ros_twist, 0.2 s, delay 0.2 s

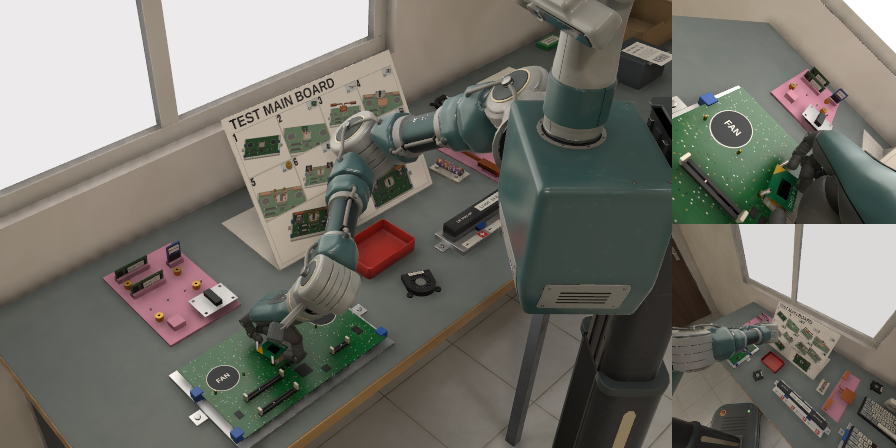R 438 -81 823, 0 1 -100, 82 -57 0, 29, tips 16 16 107, 16 77 108, 6 43 74, -10 40 66, -21 39 60. Base. Camera 320 800 1802, 1 -78 -63, -100 -1 0

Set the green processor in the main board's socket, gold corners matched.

twist: {linear: {x: 0.002, y: -0.009, z: -0.011}, angular: {x: 0.00, y: 0.01, z: 0.04}}
gripper: {position: 0.029}
thumb: {thumb_x: 0.000, thumb_y: 0.000, thumb_z: 0.000}
index: {index_x: 0.000, index_y: 0.000, index_z: 0.000}
middle: {middle_x: 0.000, middle_y: 0.000, middle_z: 0.000}
ring: {ring_x: 0.000, ring_y: 0.000, ring_z: 0.000}
little: {little_x: 0.000, little_y: 0.000, little_z: 0.000}
cmd_vel: {linear: {x: 0.000, y: 0.000}, angular: {z: 0.00}}
